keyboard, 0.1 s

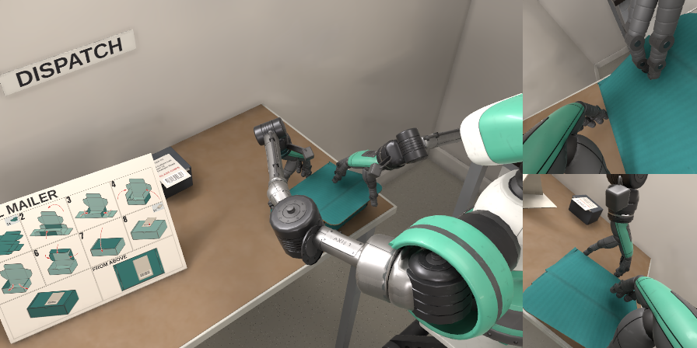R 244 1002 994, -4 100 -4, -71 0 71, 96, tips 15 -12 123, 21 106 124, 4 107 126, -12 107 122, -28 104 102. L 98 1064 1079, -5 98 -17, -63 -16 -76, 96, tips 15 10 123, 21 -106 124, 4 -107 126, -12 -107 121, -28 -103 103. Base. Camera 1137, 1 69 72, 100 -1 0

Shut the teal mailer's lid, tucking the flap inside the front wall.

R> a2 f3 w2
